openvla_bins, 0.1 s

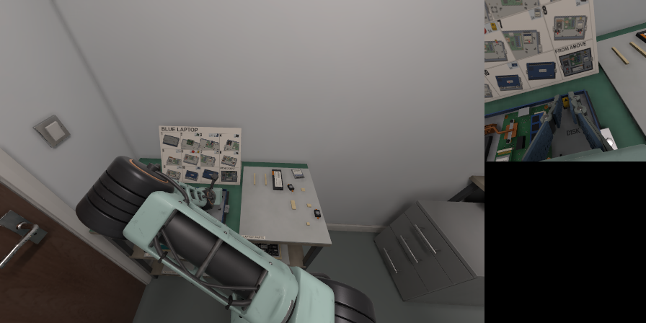R -126 144 877, 4 3 100, 100 3 -4, 17. Base. Head 2 43. Camera 752, 0 -73 -68

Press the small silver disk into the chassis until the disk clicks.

128 124 124 128 128 128 31 128 128 128 128 128
